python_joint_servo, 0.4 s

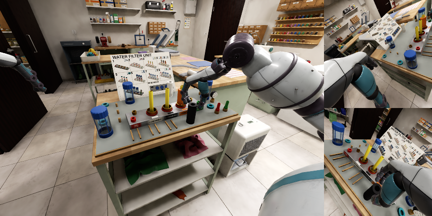R joints 8 72 57 132 79 -88 26, 519 -489 123, 0 0 -100, 100 1 0, 48, tips 22 24 153, 34 93 155, 9 93 155. L joints 114 29 -43 95 75 -94 7, 797 49 226, 0 -1 -100, -65 76 -1, 119, tips 21 14 152, 30 -130 154, 6 -130 154. Torso joints 282. Camera 245 -59 394, 64 -56 -52, -66 -75 0
right.servo_j([0.136, 1.265, 0.988, 2.297, 1.375, -1.528, 0.453])
right.gripper.move(0.048)
right.move_thumb(0.022, 0.024, 0.153)
right.move_index(0.034, 0.093, 0.155)
right.move_middle(0.009, 0.093, 0.155)
left.servo_j([1.984, 0.499, -0.755, 1.651, 1.307, -1.634, 0.115])
left.gripper.move(0.119)
left.move_thumb(0.021, 0.014, 0.152)
left.move_index(0.030, -0.130, 0.154)
left.move_middle(0.006, -0.130, 0.154)
torso.move(0.282)

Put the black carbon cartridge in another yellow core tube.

right.servo_j([0.124, 1.242, 0.970, 2.308, 1.348, -1.511, 0.446])
right.gripper.move(0.037)
right.move_thumb(0.022, 0.033, 0.152)
right.move_index(0.033, 0.087, 0.154)
right.move_middle(0.009, 0.088, 0.154)
